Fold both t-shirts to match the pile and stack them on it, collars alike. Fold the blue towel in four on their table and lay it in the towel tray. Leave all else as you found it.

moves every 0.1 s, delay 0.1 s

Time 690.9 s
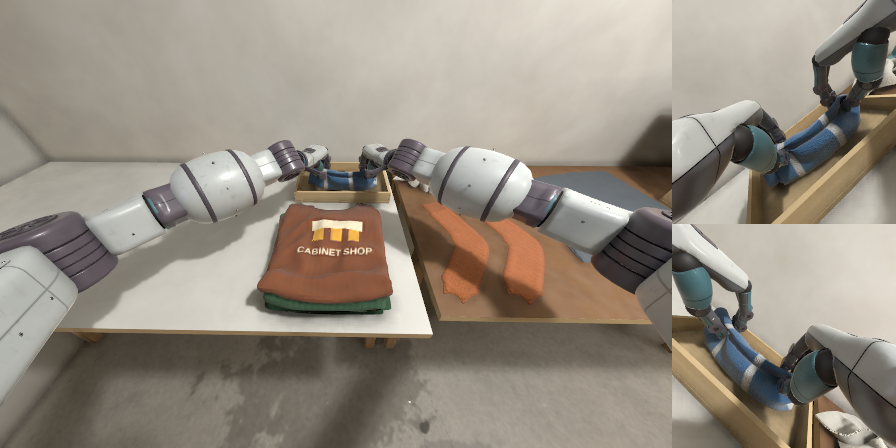C542 R527602432488590542476456587005t522553651i530577654m506578654e620561303 L486602433514590542472544415004t522439650i529415654m506413653e388566308 E500542

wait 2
R500501500501500500500 L500501500
R500503500 L500503500501500500500
R500506500502500500500 L500505500502500499500
R500506500503500501500 L500507500502500499500
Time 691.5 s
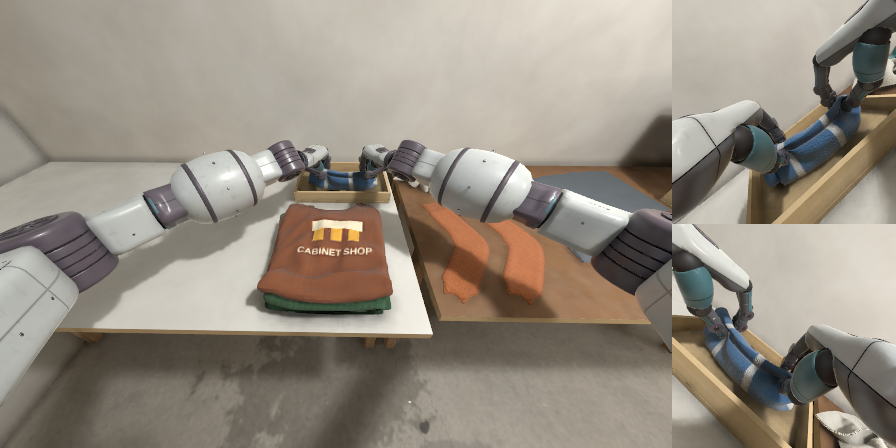C542 R527603432488590543476456586005t522553651i530577654m506578654e620562303 L486603433514589543472545415004t522439650i529415654m506413653e388568308 E500542

R500508500 L499508500502500499500
R501508500502500501500 L500507500502500499500
R500507501503500501500 L500507501503500499500
R500507500 L500507501
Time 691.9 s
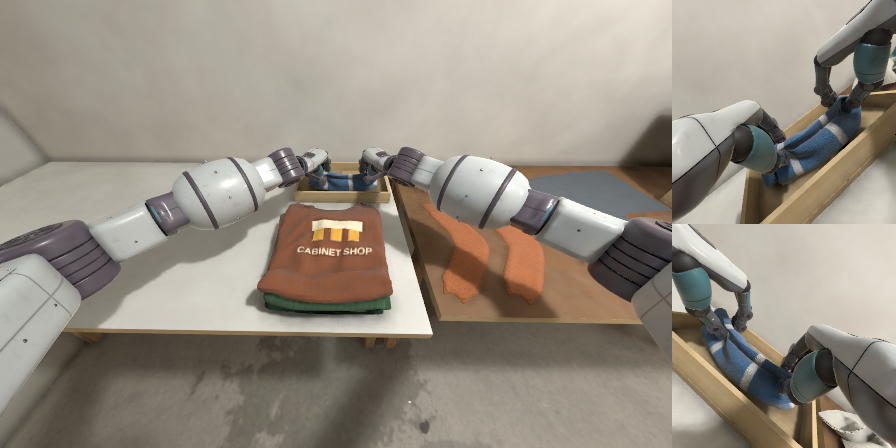C542 R527605432487588546476452585004t522554651i530578654m506579654e621566301 L486605433515588545473548416004t522439650i529415654m506413653e388571306 E500542

R500507500502500500500 L500507500502500500500
R500504501502500500500 L500504500502500500500
R500503501
hold
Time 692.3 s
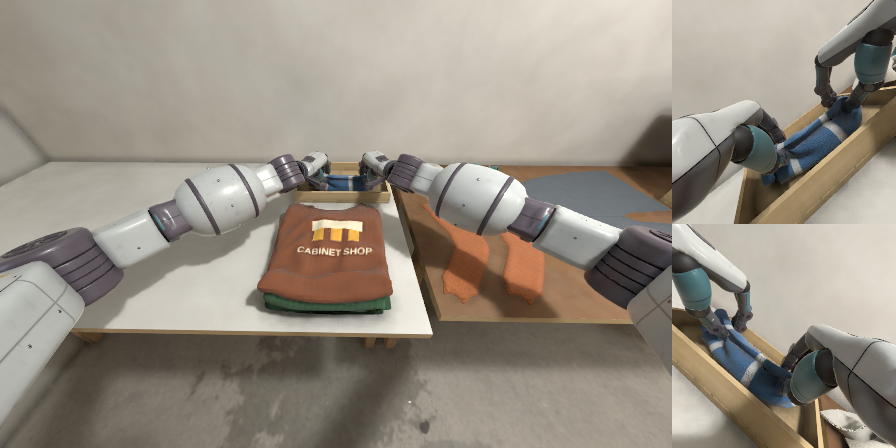C542 R527607432487587548476450583004t522554650i530578654m506579654e620569301 L486608433515587548473550418004t522439650i529415654m506413653e388574306 E500542

hold
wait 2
R500499500 L500499500
R500498499 L500497500
R500494499499500500500e501492502 L500494500499500500500
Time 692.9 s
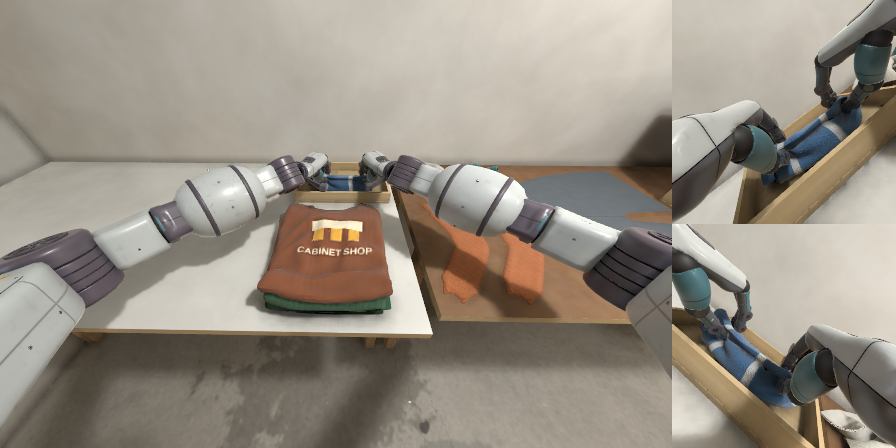C542 R527607432487587548476450583004t522554650i530578654m506579654e621568301 L486607433515587548473550418004t522439650i529415654m506413653e388573306 E500542

R500491499e502488503 L500491499
R500486500498499500500e502486503 L500487499499500501500
R500485500498499499500e501488503 L499485499498500501500
R500483500498500499500e501487503 L500482501
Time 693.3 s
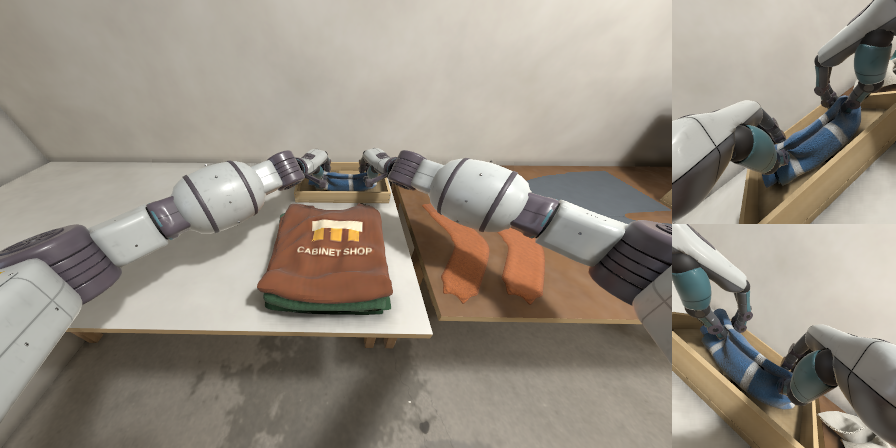C542 R527604432487587547476451584004t522554650i530578654m506579654e621565301 L486605432515587546473549417004t522439650i529415654m506413653e387571306 E500542

R500483500e501488503 L500484501498501500500
R499483501499501500500e500490503 L500484502
R499483503500501500500e499491503 L500483504500501500500
R499484504500501500500e498492504 L500485505500501500500
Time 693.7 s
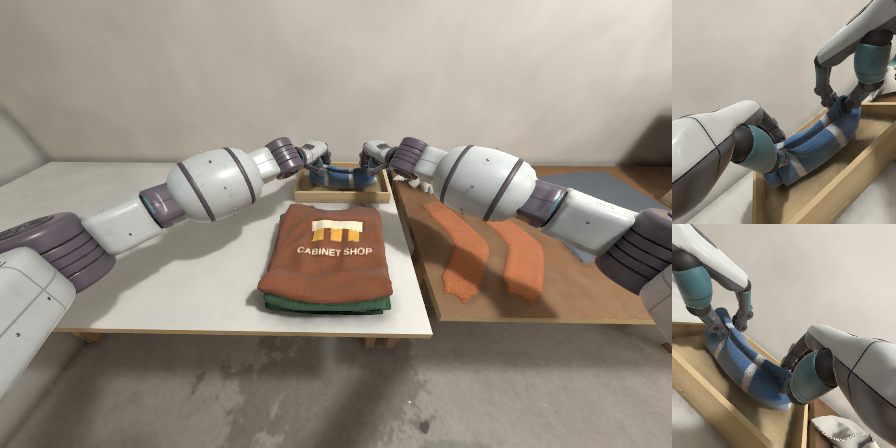C542 R527597432488588545476453585004t522554651i530578654m506578654e621560303 L486597433515588544472547416004t522439650i529415654m506413653e387565308 E500542

R500485505500502500500e498493503 L500484507500502500500
R500486505e497493504 L500486509500502500500
R500486507500502500500e496493504 L500486511
R501490509500502500500e494496505 L500490512500502500500
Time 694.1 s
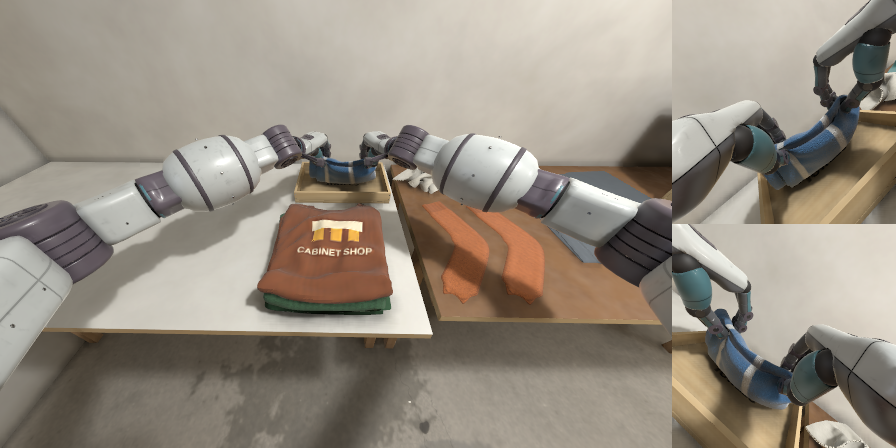C542 R527590434488588545478453586004t522554650i530577654m506579654e620556305 L486591436516588544470547417004t522439650i529415654m506413653e388560310 E500542

R500492511500502500500e493496506 L500492514
R500494512501502500500e493495506 L500493515500502500500
R499494513501502500500e491497507 L501494516501502500500
R500495513500502500500 L500495516501502500500
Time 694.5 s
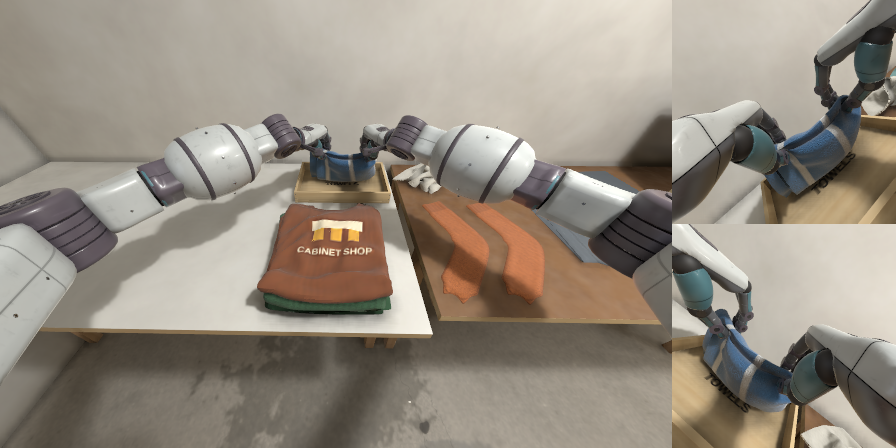C542 R527587439490588546481453586004t522554650i530577654m506579654e617555307 L486587442517588543468547418004t523439650i529415654m506413653e391556313 E500542

R500498513500502500500 L500497515500502500500e509491506
R500498512 L500497514e509491506
R500499509 L500499511e507495504
R501500506500501500500 L500500507e505498503
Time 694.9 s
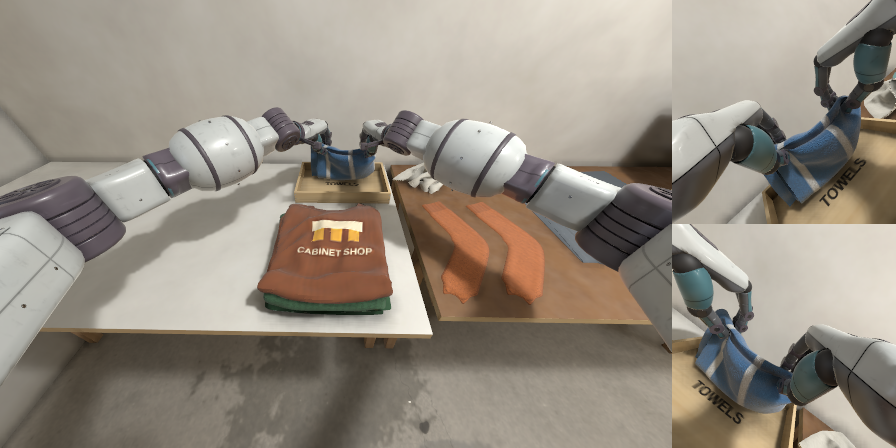C542 R527586444490588546483453587004t522554650i530577654m506579654e614554309 L486586448518588543466547418004t523439650i529415654m506413653e394554315 E500542

R500500504 L500499505501501500500
R499499502
hold
hold
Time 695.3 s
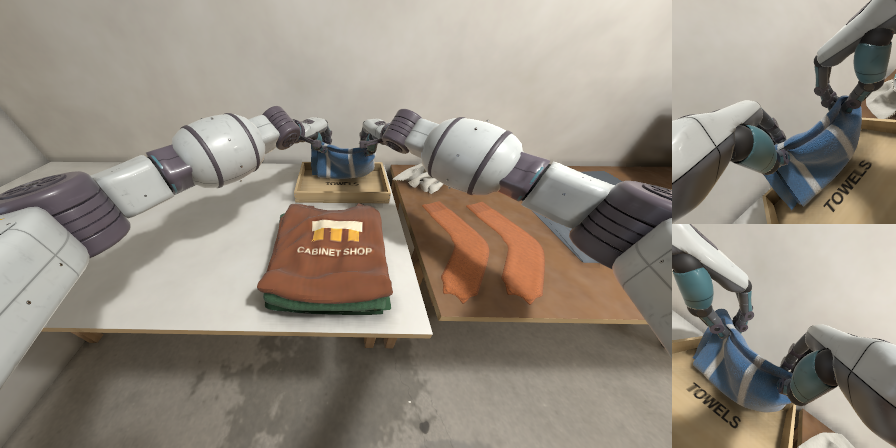C542 R527586445491588546483453587004t522554650i530577654m506579654e612554310 L486586450518588543465547419004t523439650i529415654m506413653e396553316 E500542

hold
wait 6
R500501499 L500501499
L500502498
R500503497 L500503496500499500500
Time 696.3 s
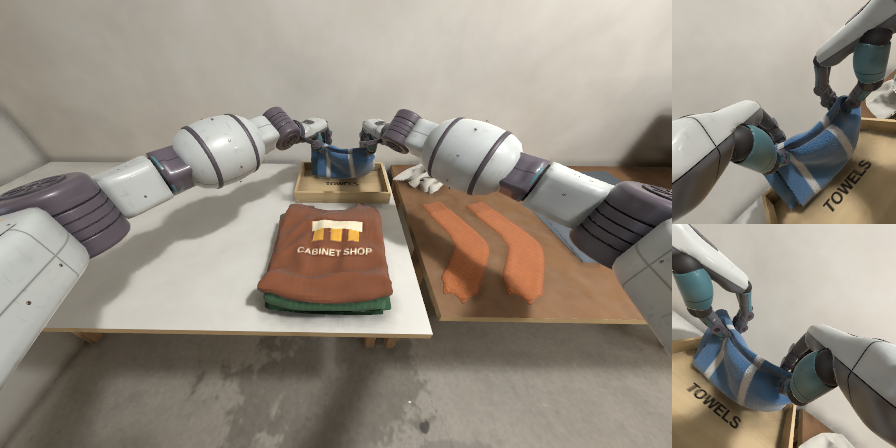C542 R527587445491588546483453587004t522554650i530577654m506579654e612554310 L486587449518588543465547419004t523439650i529415654m506413653e396553316 E500542

R500505496500499500500 L500504495
R501508494 L500507492499499500500
R501509493499498499500 L499508491499498500500
R501510492 L499509490
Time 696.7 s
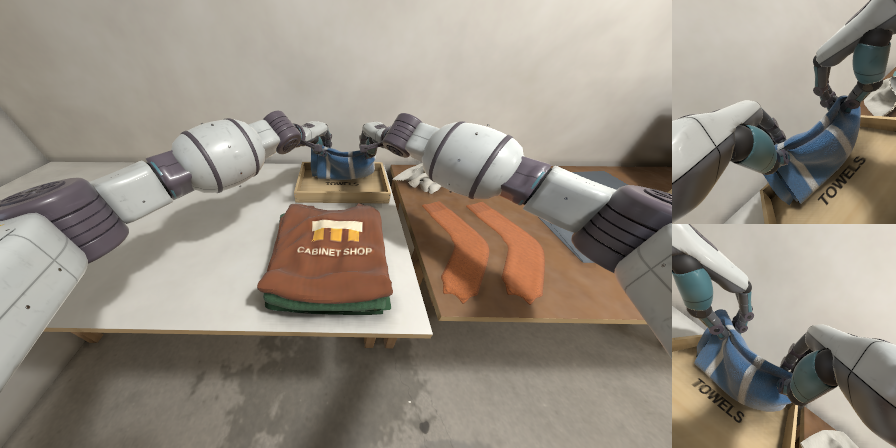C542 R527589443491589545482454587004t522554650i530577654m506579654e614556309 L486589447518589543467546418004t523439650i529415654m506413653e394556314 E500542

R500509492499498500500 L500510490499499501500
R500510492498498500500 L500511490498499501500
R500509493498498500500 L501510490497498501500
R500510493497499499500 L500510490497498501500
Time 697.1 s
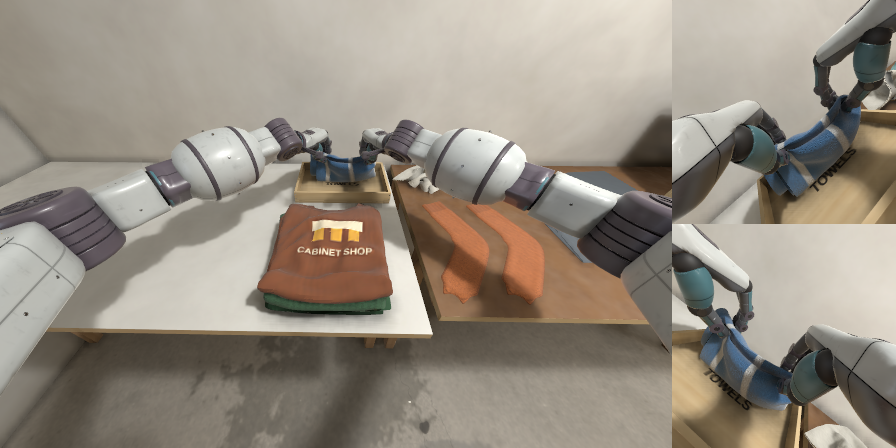C542 R527593440490590543479456587004t522554651i530577654m506578654e616557307 L486593442516590541468544416004t523439650i529415654m506413653e392559313 E500542

R500510492497499499500 L500510490497499501500
R499510492496498499500 L500511490497499501500
R500511492496498499500e503496499 L500511490497499502500e497499499
R500510493496499499500e503497498 L500510491497499502500t503474487
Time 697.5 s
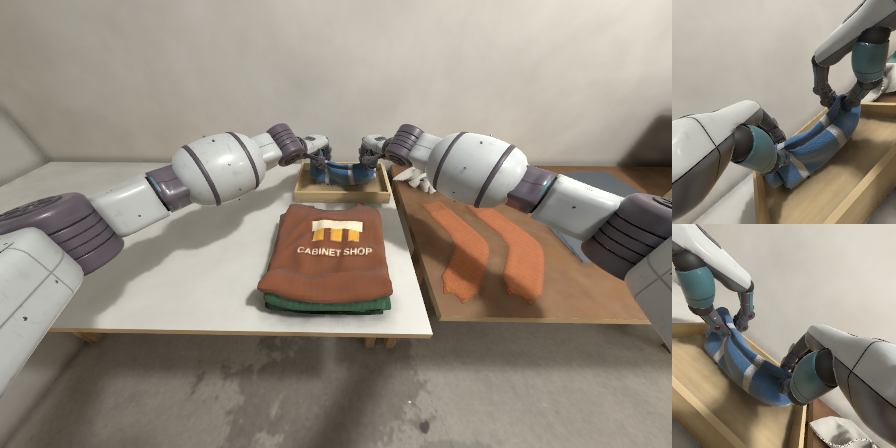C542 R527597437490592539477460589004t522553651i530577654m506578653e617557307 L486597439514591538469541414004t523439650i529415654m506414653e392560312 E500542

R500510492496499499500e502498499 L500509491496499501500
R500509493496499499500e501498500 L500510492495499501500
R500510494496499499500e501497500 L500510492495499502500
R500509494495499499500 L500509493495499502500
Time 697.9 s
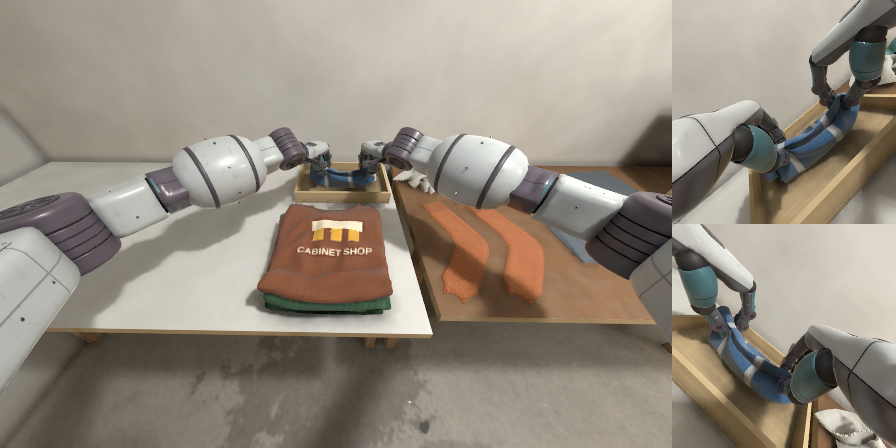C542 R527602433491594533475465591004t522553651i530577654m506578653e617556307 L486602434511594532470534411004t523439651i529415654m506413653e391559312 E500542

R500509494495499499500 L500509493495500502500
R500509494495499499500 L500510493495500502500
R499509494495500498500 L500509494496499501500
R499508495496500499500 L501507495496499501500i500521494
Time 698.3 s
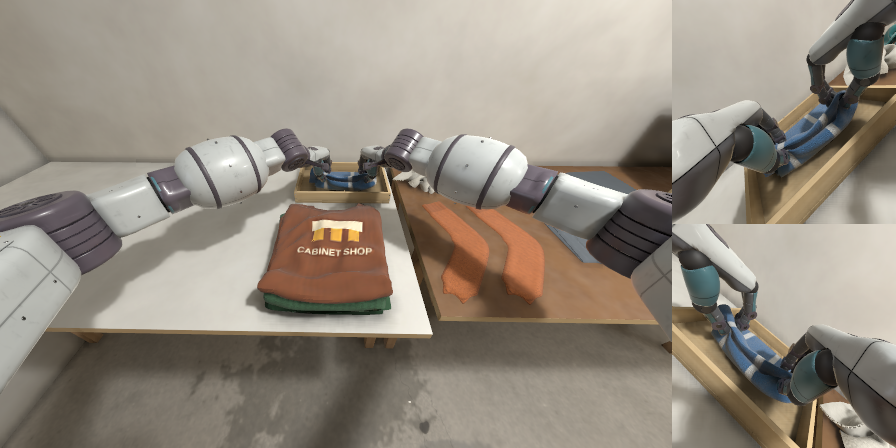C542 R527606430493596527474472592004t522553651i530577653m506578653e617555307 L486606431509596526470528409004t522439651i529415654m506413653e391559312 E500542

R499506496497499499500 L500506496497500501500
R501505498497499499500 L500504497498500501500
R500502499 L500503498
hold
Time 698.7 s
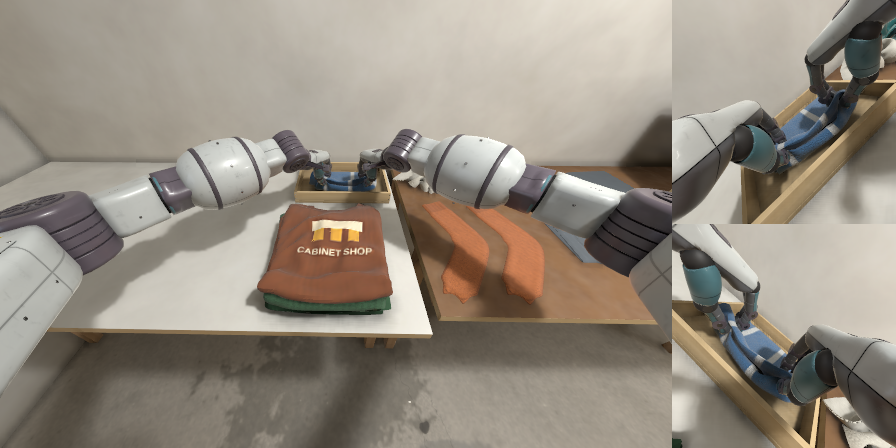C542 R527608429493597523473476593004t522553651i530577653m506578653e616555307 L486608430508597523470525408004t523439651i529415654m506414653e392559312 E500542

hold
hold
R500501500 L500500500499500500500
R500501501499500500500 L500501501
R500502502 L500502502498500501500
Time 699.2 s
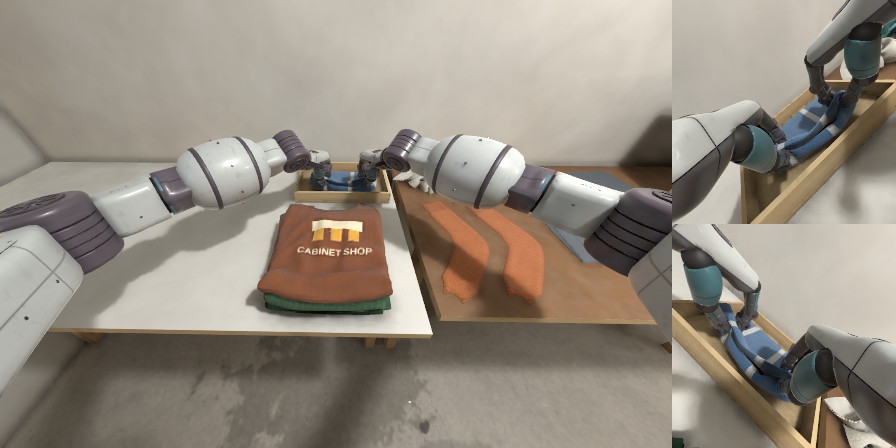C542 R527608429493597523473476593004t522553651i530577653m506578653e616555308 L486608430508597523470524408004t523439651i529415654m506414653e392559313 E500542

R500502502498500499500 L500503502498500501500
R500503502497500499500 L501502503498500501500
R500502502497500499500 L501503502498500501500
R500502503498500499500 L501502502497500501500
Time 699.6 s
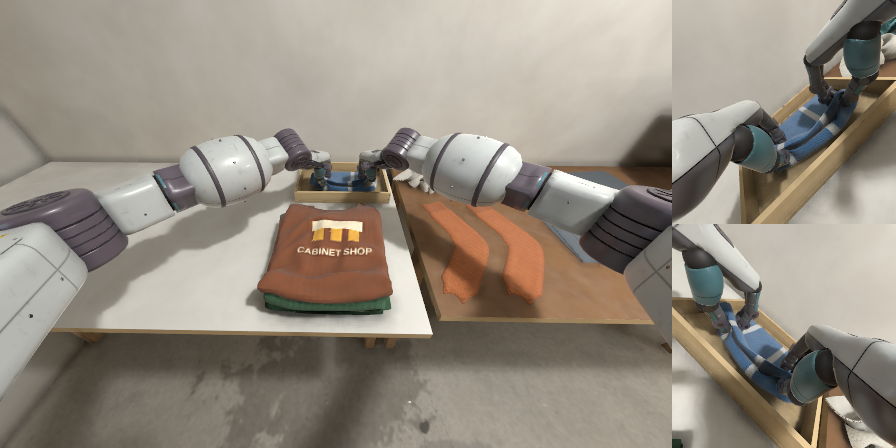C542 R527609430494598520473479594004t522553651i530577653m506578653e615555308 L486609431506598520470521407004t523439651i529416654m506414653e393559313 E500542

R500502503498500499500 L499503503
R500503503497500500500 L499503503498500501500
R500503502497500499500 L500503503497500501500
R499503502497500499500 L501502503
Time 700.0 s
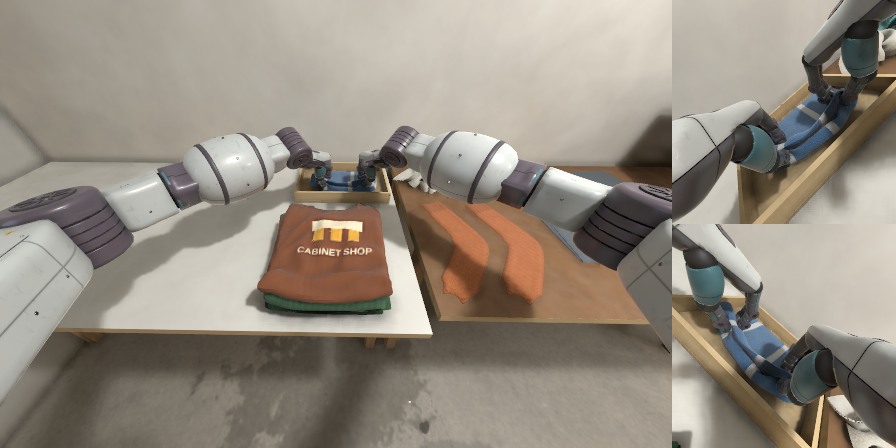C542 R527610431495599516473483595004t522553651i530577653m506578653e612554310 L486610431505599516470517406004t523439651i529416654m506414653e396558315 E500542

R500502503 L500503502498500501500
R500502502498500500500 L500503501498500501500
R500502501 L500502502
hold
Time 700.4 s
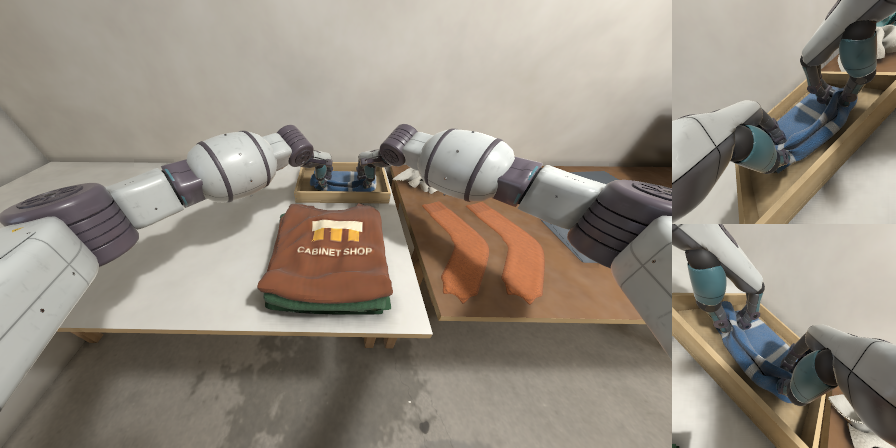C542 R527611431496599514473486595004t522553651i530577653m506577653e611554311 L486611432504599514469514406004t523439651i529416654m506414653e398557316 E500542

hold
hold
R500501502t503526488
R500501503t502515493i500488496m500496498 L500501503t502487493i500515496m500505499
R500500504t500493500i500501500m500505501 L500500504t500513500i500505499m500501500
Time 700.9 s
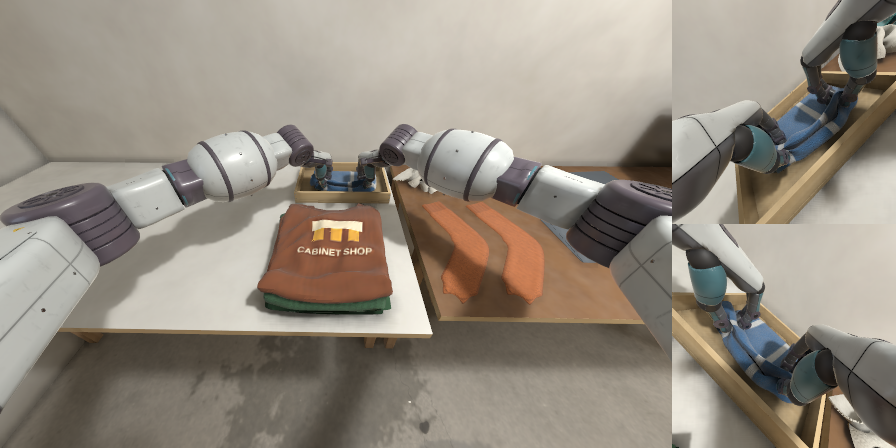C542 R527611432496599514473486595005t522552651i530577653m506577653e611554311 L486611432504599514469514406005t523440651i529416654m506414653e398558316 E500542

R501499504t499477502i500510501m500510502 L500499504t499528502i500497500m500498501
R500497503t499475502i500512501m500511502 L500498503t499530502i500494501m500497502
R500496502t499477501i500511501m500509501 L500496503t499528501i500492501
R499495502t500492501i500504501m500506501 L500495502t499511500i500497500
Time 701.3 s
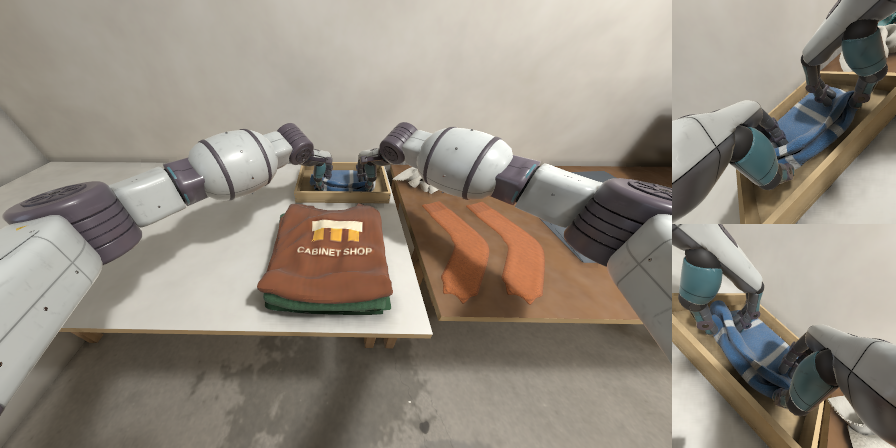C542 R527610433496599513473486595040t521528653i530588654m506588655e610553312 L486610434504599513469514406039t522471653i530412655m506412655e399557316 E500542

R500495501t500499500m500501500e499494502 L500495501t500502500
R500493501499500499500t500503500i500499500m500498500 L500493501499500500500t500497500i500501500
R500489501 L500489501e501489503
R500483500499500500500 L500484501498500500500e501487503
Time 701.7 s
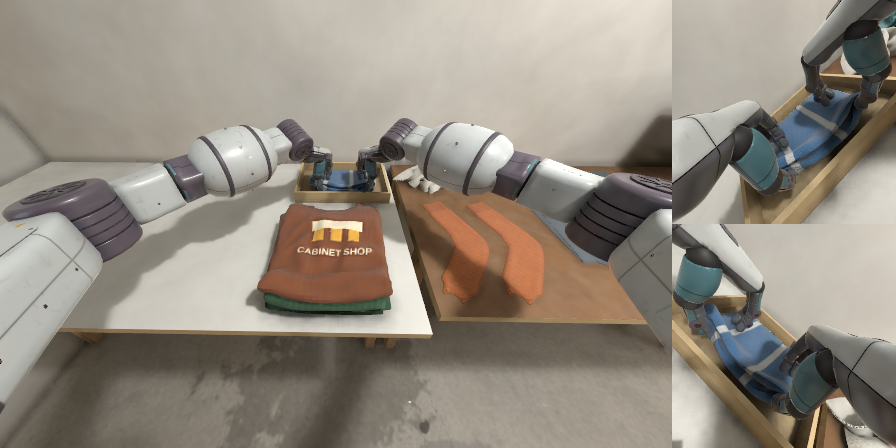C542 R527607433497599513472487595041t521527653i530588655m506588655e609551312 L486607434504599513469513406041t521473653i529412654m506411655e399555317 E500542

R501480500498500500500 L499480500498500501500
R502476500 L499476500
R502473500498501499500 L498473499499499501500
R505471498499502499500 L495471498
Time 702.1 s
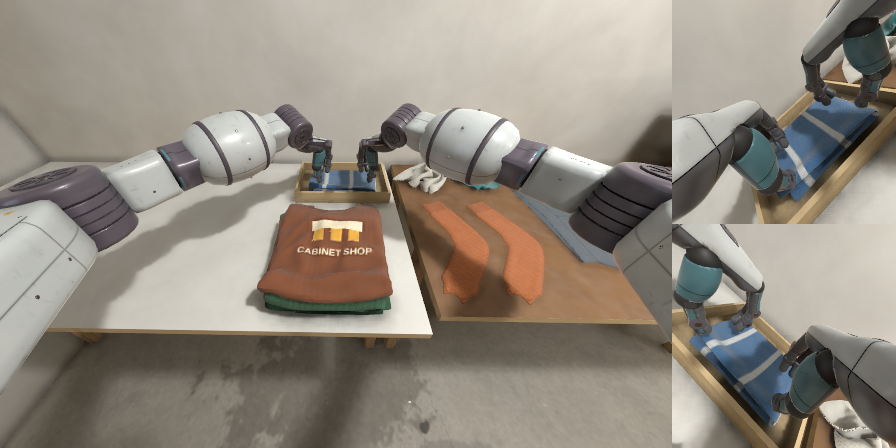C542 R528598433497599510473489596040t521528653i530588655m506588655e609546313 L485598434503599511470511405041t521473653i529412655m506411655e399550318 E500542

R507472495e507484498 L492472496499498500500
R510474493500502500500e511485495 L488474494
R512474492e512486494 L486474492500498500500
R514476491500502500500 L484476491500498500500
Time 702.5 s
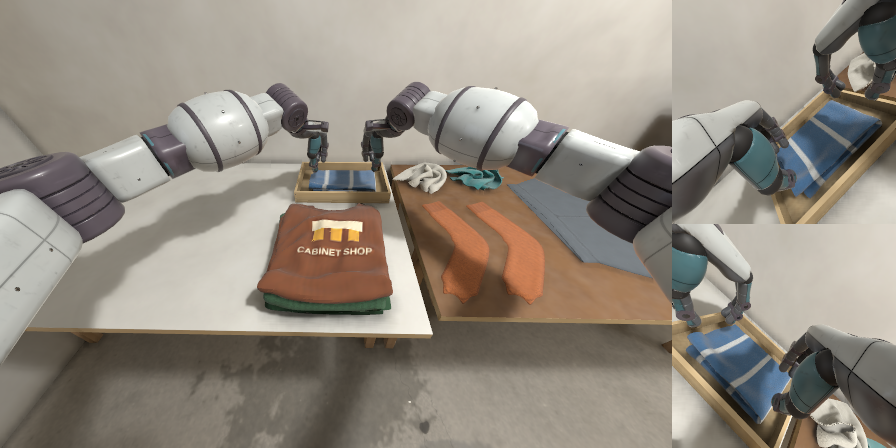C542 R532587431498599510476489596040t521528653i530588655m506588655e613541311 L481586432503599510472511405041t521473653i529412655m506411655e395545317 E500542

R515477490500502500500 L483478490500498500500
R516479489 L482478490e482486492
R515479488499501500500 L483478489499498500500e483485492
R516479487499502500500 L482479488
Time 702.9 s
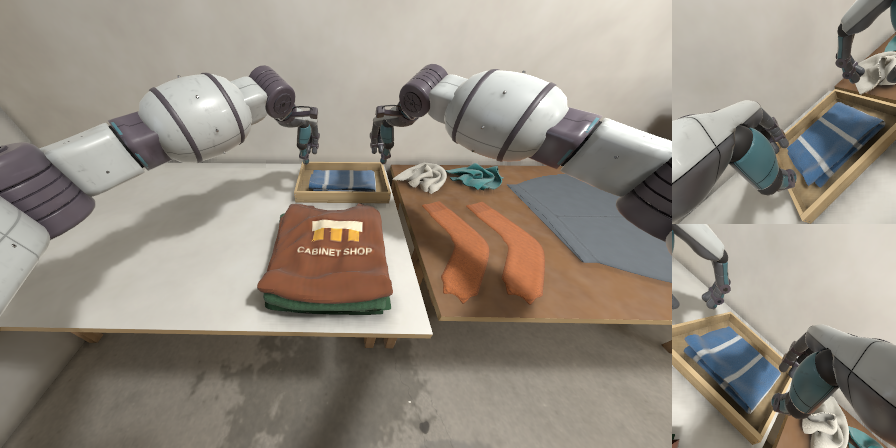C542 R538577426498599511478489597040t521528653i530588655m506588655e620537307 L474577427503599511475511404041t521473653i529412655m506411655e388539313 E500542

R515480487 L482480488499498500500
R515481486500502500500e515489489 L482481487
R514481485500502500500 L482481486500498500500
R513480484500502500500 L483480485
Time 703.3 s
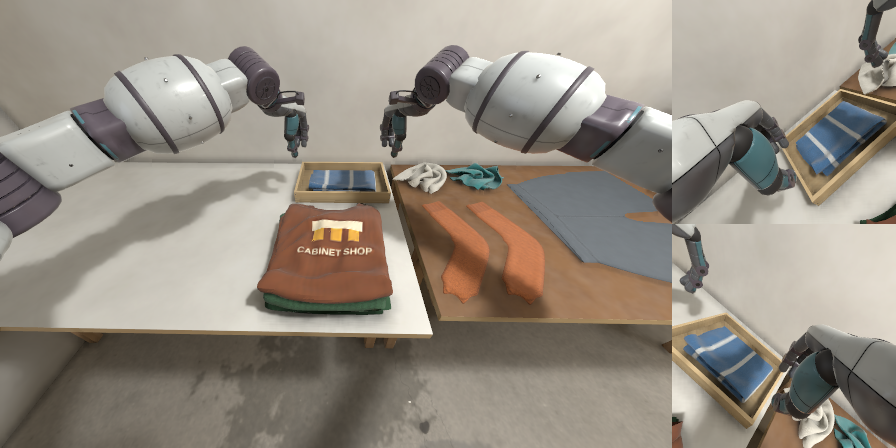C542 R544569421498599511481489597040t521528653i530588655m506588655e626533303 L467569422503599511477511403041t521473653i529412655m506411655e381536309 E500542

R513482483500502500500 L483481484500498500500
R512482483 L484482483500498500500
R512483481500502500500 L484484481500498500500
R510483479 L485484480
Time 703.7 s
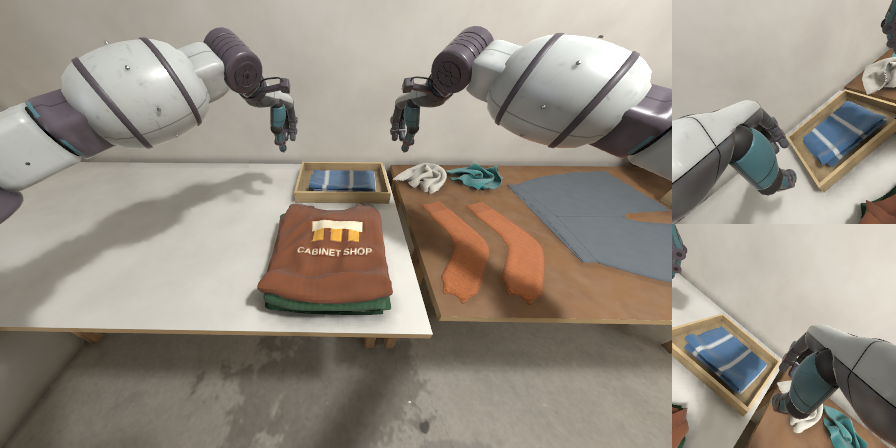C542 R549562413498599512483488598040t521528653i530588655m506588655e632531298 L460562415502599512480512403041t521473653i529412655m506411655e373534304 E500542

R510484478500502500500e515492486 L485485479500499500500
R510486478e515493485 L485486478500498500500e482492485
R510487477500501500500e515493484 L486487477500498500500
R509487477500501500500 L487486478
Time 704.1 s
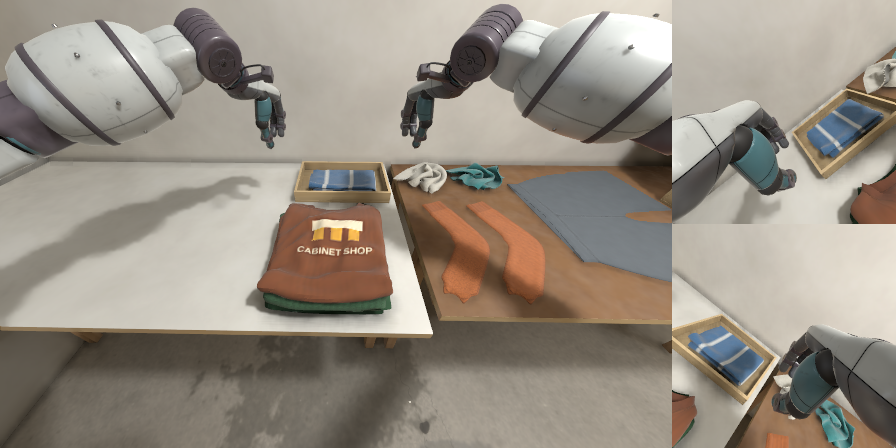C542 R553556404498599513485487598040t521528653i530588655m506588655e639528291 L454556406502599513482513402041t521473653i529412655m506411655e365531297 E500542

R508489477500502500500 L487490477500499500500
R507492479 L488493479500499500500
R505492483500501500500 L490492483500499500500
R504494486 L492494486500499500500
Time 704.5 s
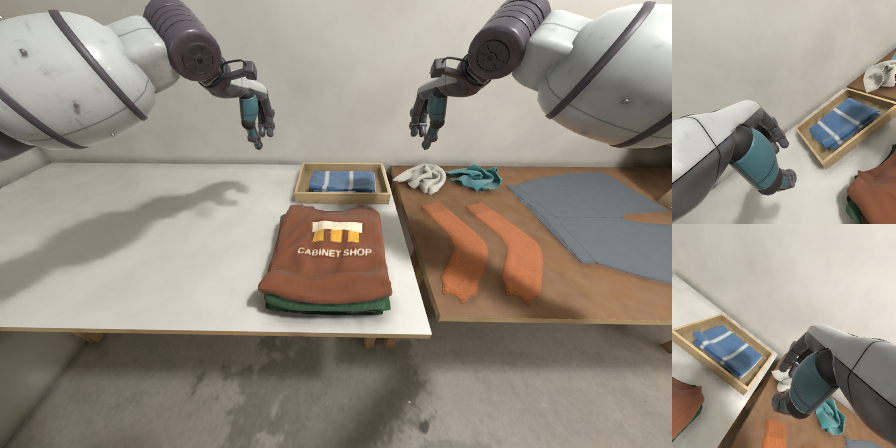C542 R556553396498599513487486598040t521528653i530588655m506588655e643528287 L449553398502599514483514402041t521473653i529412655m506411655e360531292 E500542

R504496489500501500500 L495495489
R503497492 L496497493
R502498495 L498498496
L499500498
